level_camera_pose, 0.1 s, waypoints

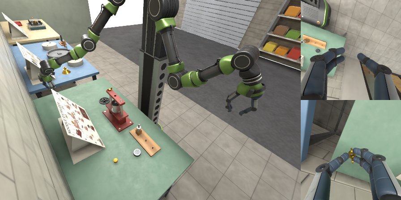R -779 774 953, 0 100 0, 96 0 -28, 7, tips 0 -13 145, 12 13 147, -12 11 147. L 421 410 444, 0 100 0, 84 0 -54, 30, tips 0 24 146, 12 -23 147, -12 -23 147. Base. Camera 856, 6 65 75, 100 -9 0
R305693488500600500596500472007t500500500i500500500m500500500 L605603361500600500584500446030t500500500i500500500m500500500 B500500500

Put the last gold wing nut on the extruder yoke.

R305690488500600500596500472000t500510497i500493497m500490497 L605599361500600500584500446030 B500500501
